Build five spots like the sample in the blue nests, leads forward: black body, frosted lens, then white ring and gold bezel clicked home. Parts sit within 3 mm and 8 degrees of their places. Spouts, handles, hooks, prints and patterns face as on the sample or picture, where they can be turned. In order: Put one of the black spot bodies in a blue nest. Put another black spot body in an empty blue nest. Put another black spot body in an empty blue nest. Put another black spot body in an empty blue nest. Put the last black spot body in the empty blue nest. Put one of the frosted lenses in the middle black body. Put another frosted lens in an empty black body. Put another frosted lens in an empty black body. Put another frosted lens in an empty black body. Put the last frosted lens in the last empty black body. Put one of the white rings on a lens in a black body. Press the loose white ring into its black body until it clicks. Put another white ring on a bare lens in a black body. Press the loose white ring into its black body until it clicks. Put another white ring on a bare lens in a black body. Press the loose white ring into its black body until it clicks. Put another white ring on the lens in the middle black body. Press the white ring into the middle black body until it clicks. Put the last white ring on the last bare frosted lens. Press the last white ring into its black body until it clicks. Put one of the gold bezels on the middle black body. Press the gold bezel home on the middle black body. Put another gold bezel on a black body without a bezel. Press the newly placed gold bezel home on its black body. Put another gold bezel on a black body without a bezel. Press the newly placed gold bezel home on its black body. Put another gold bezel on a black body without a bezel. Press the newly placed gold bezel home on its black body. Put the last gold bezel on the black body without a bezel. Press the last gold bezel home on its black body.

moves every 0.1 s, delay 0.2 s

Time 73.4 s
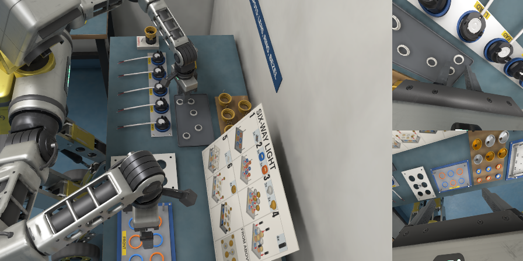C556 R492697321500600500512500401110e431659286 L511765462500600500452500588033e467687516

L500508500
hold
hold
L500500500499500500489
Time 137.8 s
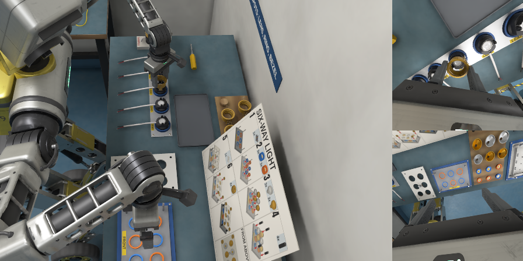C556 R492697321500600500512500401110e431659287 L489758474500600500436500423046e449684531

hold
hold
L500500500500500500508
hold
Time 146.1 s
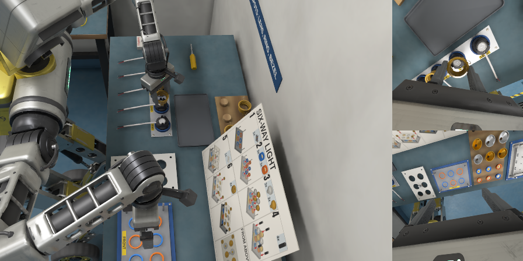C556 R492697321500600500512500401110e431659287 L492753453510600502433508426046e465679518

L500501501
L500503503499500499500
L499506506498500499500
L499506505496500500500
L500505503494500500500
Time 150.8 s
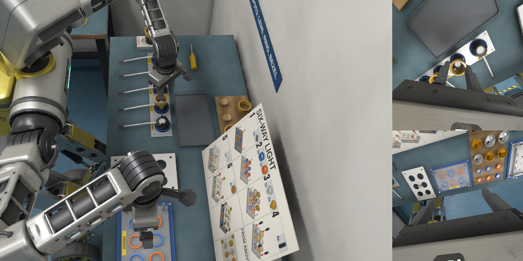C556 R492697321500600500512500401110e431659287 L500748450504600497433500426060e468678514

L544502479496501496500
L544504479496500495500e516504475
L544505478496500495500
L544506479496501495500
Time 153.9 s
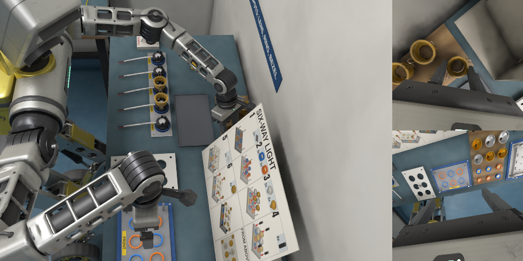C556 R492697321500600500512500401110e431659287 L553764426521596479431500428047e485695479

L497483501
L484480502501500500500
L470480504502500500500
L458484506503500501500
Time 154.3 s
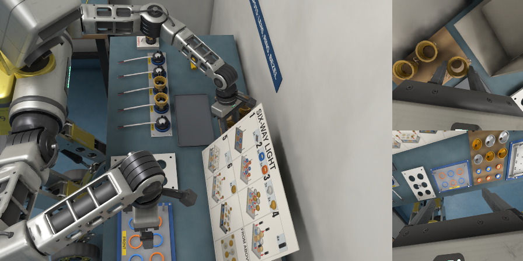C556 R492697321500600500512500401110e431659287 L550757427522596480431501428047e484691484

Re499500500 L452488507e490481531
L449492507502500501500e489482528
L448494507503500501500e489486524
L448496507503500501500e490489519
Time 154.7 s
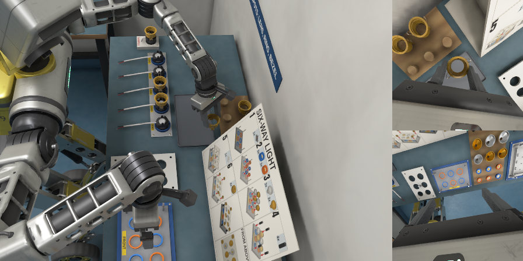C556 R492697321500600500512500401110e431659287 L533751429522596483431503428047e481685494

L448498507503500501500e490492518
L448501507503500501500e491494515
L451504507503500501500e493495511
L459509505503500501500
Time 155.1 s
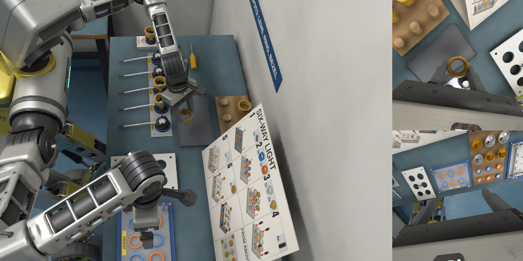C556 R492697321500600500512500401110e431659287 L507750432521597488431506428047e475679505

L470511503502500501500
L484508502
L495503501501500501500
hold
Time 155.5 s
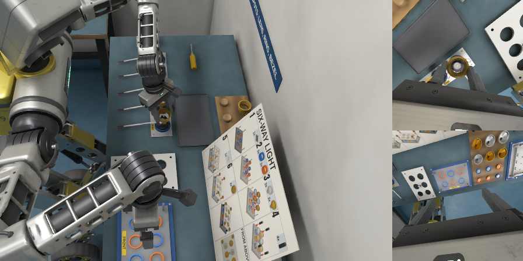C556 R492697321500600500512500401110e431659287 L494753433520597491431508428047e474680507

hold
L501503502499500500500
L500507505498500500500
L500507504496500499500
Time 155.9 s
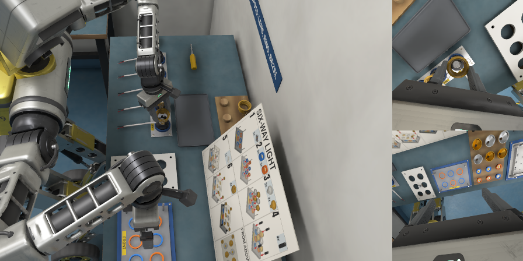C556 R492697321500600500512500401110e431659287 L494754433520598491431507428047e474680507

L500505502494500499500
L500505501493500499500
L500505500493500499500
L500505500
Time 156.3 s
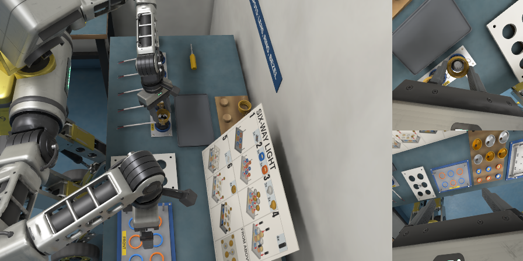C556 R492697321500600500512500401110e431659287 L494756435521597484431503428047e471682511

L500505499
L500503499
L500501500
hold
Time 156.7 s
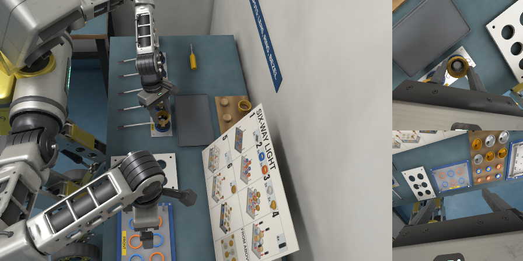C556 R492697321500600500512500401110e431659287 L494758434522595480431500428047e469685513

hold
L500500500500500501510
L500500500500500501507
hold
hold
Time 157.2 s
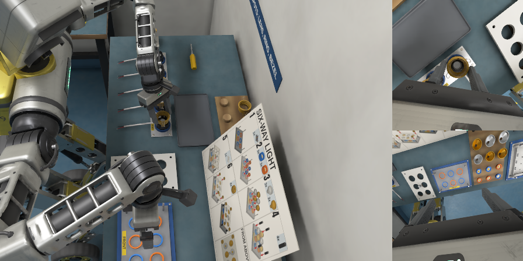C556 R492697321500600500512500401110e431659287 L493758434521596480431500428057e469685514

L500498500503501502500
L501494500508502507500
L501491499512502511500
L500489499513502512500
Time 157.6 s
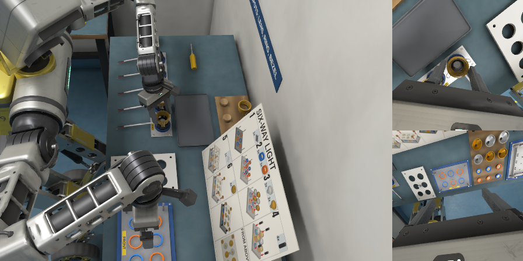C556 R492697321500600500512500401110e431659287 L494757434516598485430500429054e471683511

L500492499509501510500e511488479
L500498500504500505500e505494490
hold
L500501500
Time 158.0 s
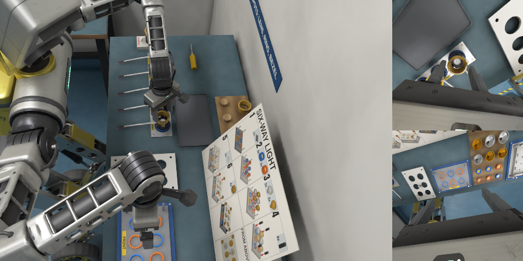C556 R492697321500600500512500401110e431659287 L494754434502600498429500430054e476679503

hold
L500501500500500500482
hold
L500500500
hold
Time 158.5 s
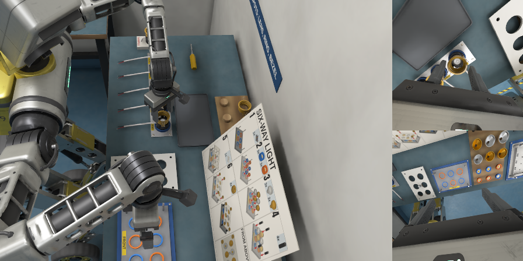C556 R492697321500600500512500401110e431659287 L494755434502600498429500430036e476679503

L500501500
L500504500
L499507500
L499507501
L499509501
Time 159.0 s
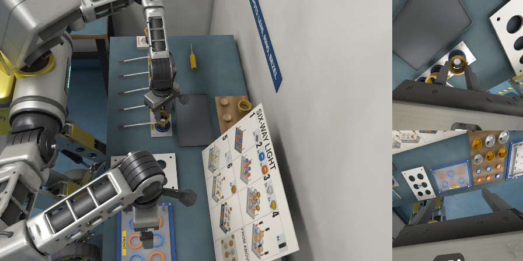C556 R492697321500600500512500401110e431659287 L494755434502600498429500430036e476680503

L499511501
L498513501
L498515501
L498517502
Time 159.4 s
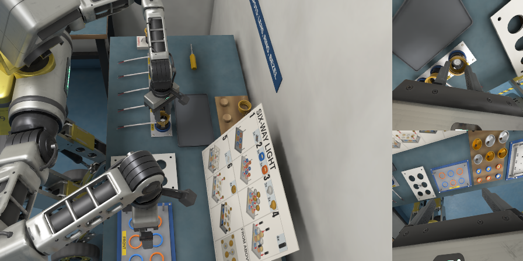C556 R491697321500600500512500401110e431659287 L494756434503600498429500430036e476680503

hold
hold
L499499501
L503484500
L519477499497501497500
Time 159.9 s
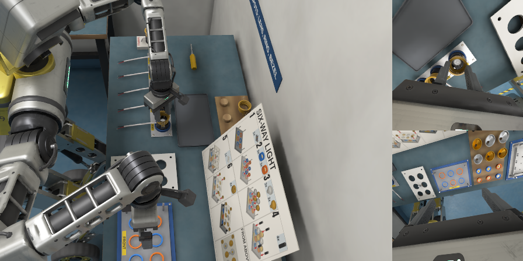C556 R491697321500600500512500401110e431659287 L494756434502600498429500430036e476680503

L535481500494501494524
L547490501492500493500e497499505
L553496501492500493500e500504501
L554499501493501493500e503509497
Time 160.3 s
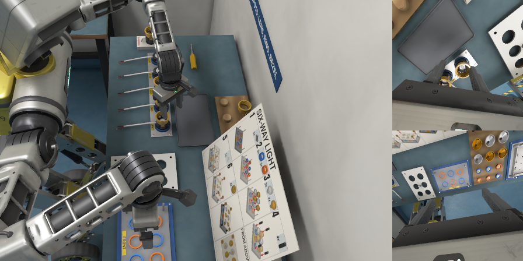C556 R492697321500600500512500401110e431659287 L507748435508599490428499430060e475678505

L554502501493501493500e505510493
L554504501493500493500
L554505501493500493500
L554506501493501493500
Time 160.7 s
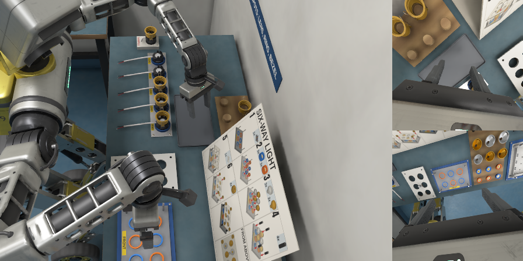C556 R492697321500600500512500401110e431659287 L531749436518596480428499431060e477682502

L554508500493501493500
L554510500493500493500e508518476
L551512500492500493500e508519472
L542514500492501492500
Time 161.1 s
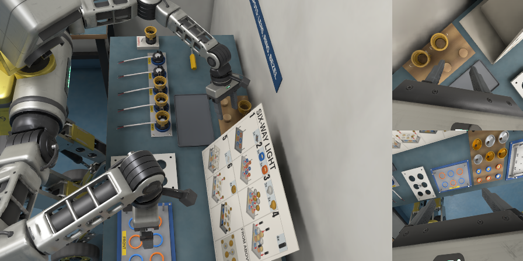C556 R492697321500600500512500401110e431659287 L555752437527591470427499432060e481691494

L530516499493501493500
L516510499496500496500
hold
hold
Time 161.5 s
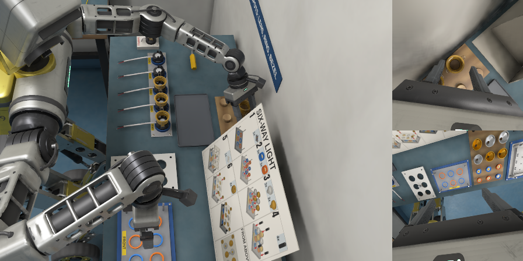C556 R492697321500600500512500401110e431659287 L568757437535586461426499432060e483699484

hold
L501510499
L502520499500499500500
L501519499
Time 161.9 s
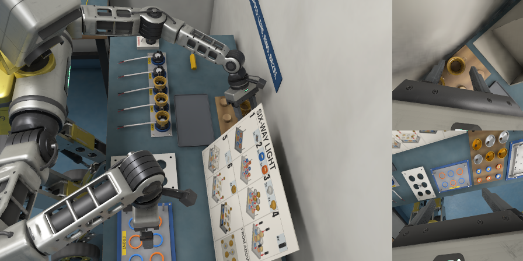C556 R492697321500600500512500401110e431659287 L569759437535585462427500432060e483699484

L500511500
hold
hold
L500500499500500500484
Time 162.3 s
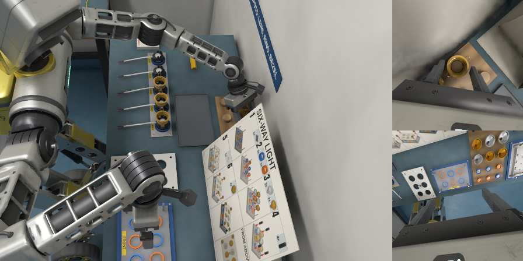C556 R492697321500600500512500401110e431659287 L569764437535585462427500432060e483702482

hold
hold
hold
hold
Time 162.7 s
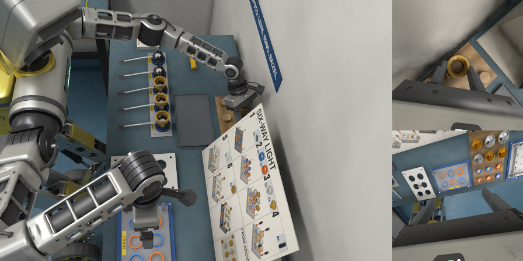C556 R492697321500600500512500401110e431659287 L569764437535585462427500432047e483703481

L500500500500500500496
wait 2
L500497500
L500492500
L500487500
L499482501
L493473506
L485466511501500500500e493477534
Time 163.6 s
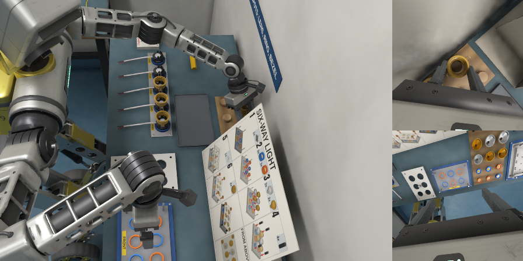C556 R492697321500600500512500401110e431659287 L569760437535585462427500432047e483700484

L474470519502500500500e489475543
L465477525e482479548
L460484528501501501500
L459489529502501501500
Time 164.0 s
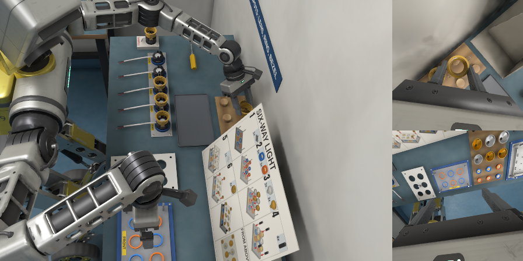C556 R492697321500600500512500401110e431659287 L560748443536586464427502431047e477690502

L458494530
L458496530501500501500
L458498530502500501500
L458500530e463495531
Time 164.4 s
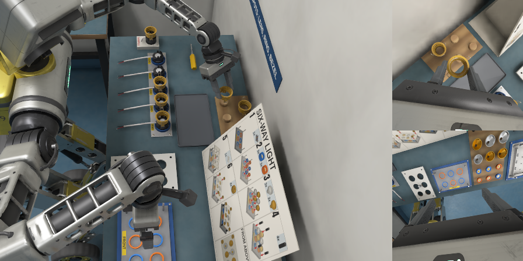C556 R492697321500600500512500401110e431659287 L542743455536587465427503432047e463687520

L458502530502501500500e460495529
L458503530
L458505530502500501500
L459506531
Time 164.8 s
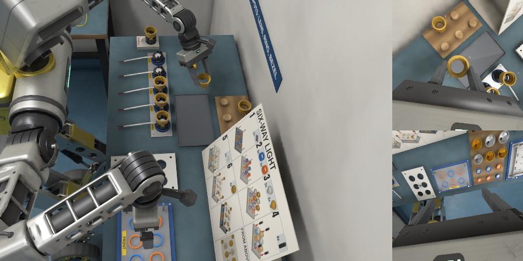C556 R492697321500600500512500401110e431659287 L523743468536588468427505432047e445685533

L459508530501501501500
L459509530502501501500
L459512529
L461514528502500501500
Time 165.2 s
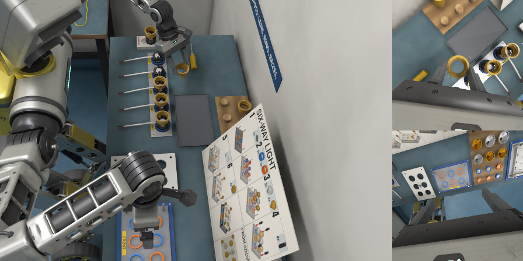C556 R492697321500600500512500401110e431659287 L504745481535588469426505433047e424687540

L469517522
L479518515502500500500
L489511508
hold
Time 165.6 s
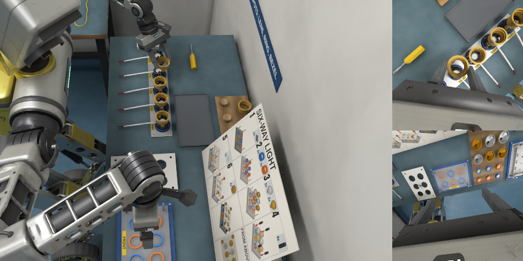C556 R492697321500600500512500401110e431659287 L489752491534589471426507433047e407688540

hold
hold
L501500500
hold
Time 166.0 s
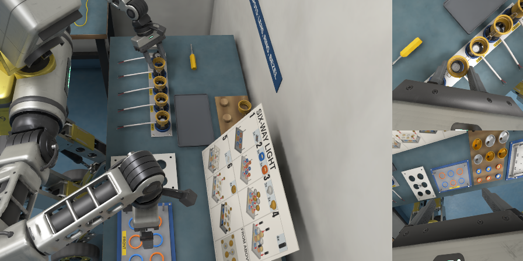C556 R492697321500600500512500401110e431659287 L487754492534590472426507433047e406688540

L501500500
hold
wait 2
L500503503499500500500
L500507506497500500500
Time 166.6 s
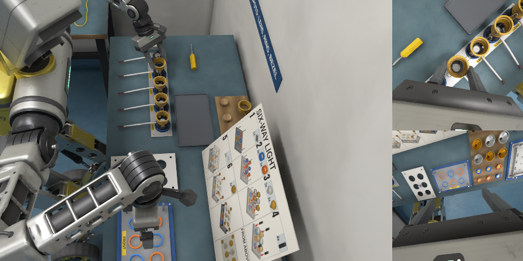C556 R492697321500600500512500401110e431659287 L487754493534590472426508433047e406688540

L500507505495500500500
L500505502494500500500
L500505501494500499500
L500506500494500499500
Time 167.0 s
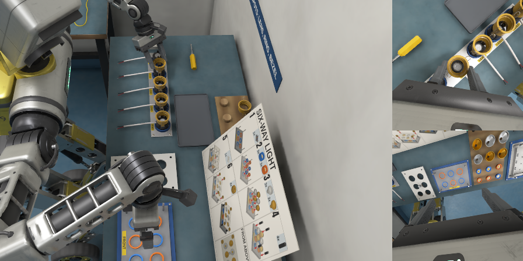C556 R492697321500600500512500401110e431659287 L487756494534588466426503432047e405688540

L500505500
L500504500499500500500
hold
L499503500
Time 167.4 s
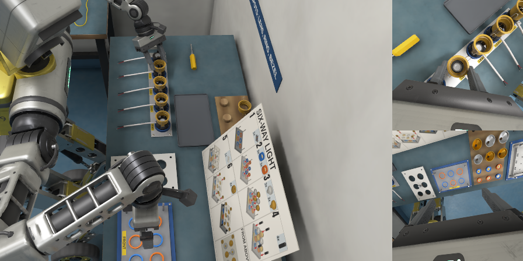C556 R492697321500600500512500401110e431659287 L487758494536585461426500432047e404688540

hold
hold
L500500500500500500500
hold
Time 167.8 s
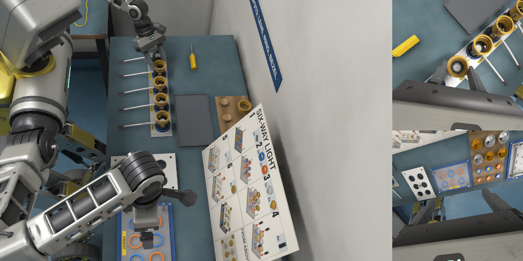C556 R492697321500600500512500401110e431659287 L488758494536585461426500433047e404688540

hold
hold
L501500500500500500510
L501500500500500500507
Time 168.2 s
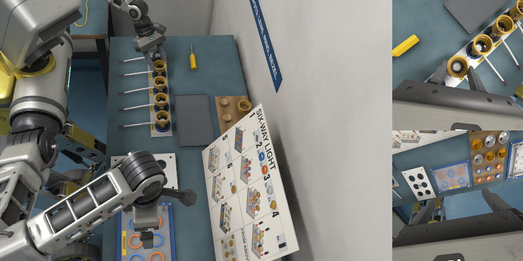C556 R492697321500600500512500401110e431659287 L487758494536585461426500432047e404688540

hold
hold
hold
L499497499505502504500
L499493498511505509500
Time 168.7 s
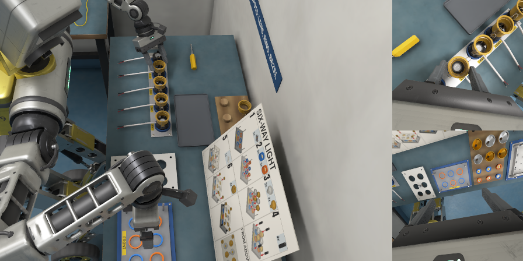C556 R492697321500600500512500401110e431659287 L488758494536585461426500432054e404688540

L501490497513506511500
L502489498513506511500
L501493499509504507500
L500500499504502503500
